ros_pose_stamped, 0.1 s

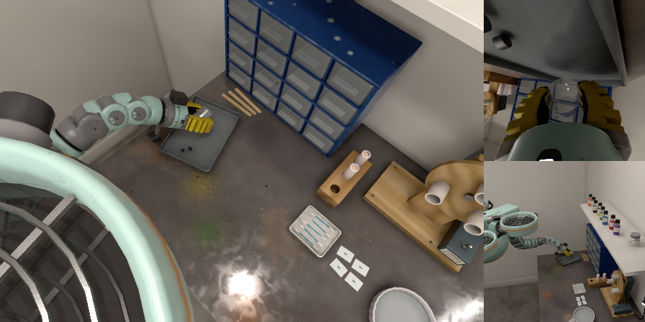R 599 -327 48, 26 -77 -58, 84 48 -27, 41. Camera 171 -402 699, 42 -4 -91, -1 -100 4
pose: {position: {x: 0.5988, y: -0.3274, z: 0.0476}, orientation: {x: 0.392, y: 0.798, z: -0.325, w: 0.322}}
gripper: {position: 0.0407}

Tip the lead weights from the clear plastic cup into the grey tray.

pose: {position: {x: 0.5998, y: -0.3271, z: 0.0456}, orientation: {x: 0.434, y: 0.776, z: -0.307, w: 0.339}}
gripper: {position: 0.0355}
